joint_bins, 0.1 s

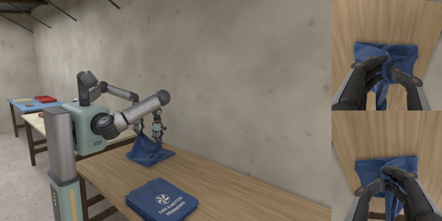R joints 117 22 -119 98 -68 17 -16, 565 -115 192, 10 0 -100, -100 -1 -10, 0, tips 0 -2 142, 23 1 143, 0 15 148, -23 -1 143. L joints 117 24 -118 99 -69 16 -17, 566 125 192, 10 0 -100, 100 0 10, 4, tips 0 8 142, 23 -9 144, 0 -14 146, -23 -9 144. Torso joints 722. Base. Camera -476 -1201 804, 69 68 -24, 70 -71 1

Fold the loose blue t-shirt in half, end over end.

125 124 126 120 130 128 124 0 128 128 128 128 128 128 128 128 128 128 128 128 125 125 126 121 130 126 124 0 128 128 128 128 128 128 128 128 128 128 128 128 128 128 128 128
